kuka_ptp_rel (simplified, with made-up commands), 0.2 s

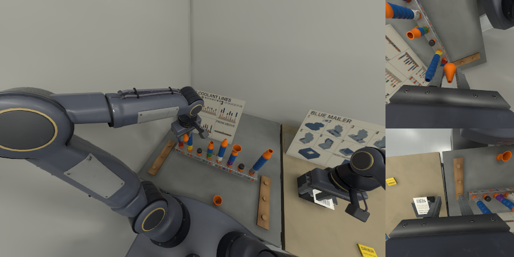R joints -13 -5 -16 117 -23 68 6, 320 -294 258, 1 0 -100, 0 100 0, 42. L joints -20 2 2 115 -32 72 93, 351 206 285, 10 17 -98, -87 50 0, 30. Torso joints 581. Base. Camera 42 31 742, 60 26 -75, 40 -92 0

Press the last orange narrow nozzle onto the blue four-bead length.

L: PTP_REL {A1 3.56, A2 2.83, A3 -3.31, A4 -7.46, A5 -0.06, A6 2.03, A7 -2.59}
L: GRIP(0.1)
